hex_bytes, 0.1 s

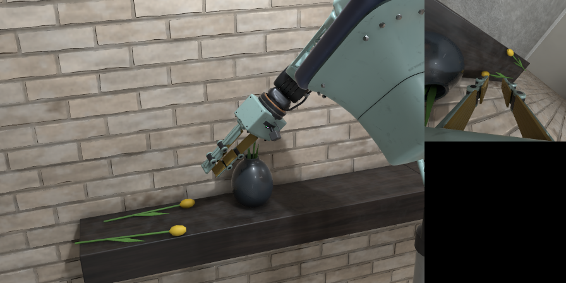R -23 556 1265, -69 72 4, -60 -54 -59, 40. Camera 1839, -2 35 94, 100 5 0

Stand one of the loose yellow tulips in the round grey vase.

7B480B8BE82384D65DC62
